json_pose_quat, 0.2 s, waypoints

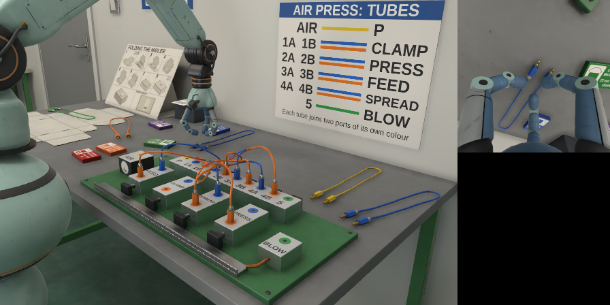R 565 -52 38, 0 0 -100, 17 99 0, 27, tips 0 -22 133, 19 11 133, -19 11 133. Base. Camera -382 -778 406, 78 52 -34, 55 -83 0
{"arm": {"position": [0.565, -0.052, 0.038], "rotation": [0.001, -0.085, -0.996, 0.002], "gripper": 0.027, "thumb": [0.000, -0.022, 0.133], "index": [0.019, 0.011, 0.133], "middle": [-0.019, 0.011, 0.133]}, "base": [0.000, 0.000, 0.000]}

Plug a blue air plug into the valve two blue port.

{"arm": {"position": [0.563, -0.051, 0.028], "thumb": [0.000, -0.021, 0.133], "index": [0.019, 0.010, 0.133], "middle": [-0.019, 0.010, 0.132]}}
